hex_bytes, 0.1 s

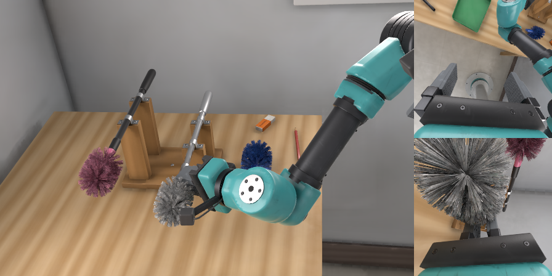R -103 656 776, -75 26 61, -29 -96 5, 14. L 259 431 559, -44 90 9, 6 -7 100, 94. Camera 1575, -6 59 81, 100 10 0

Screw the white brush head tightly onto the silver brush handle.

7FC7F68017B680F840BD6800801800800800800000
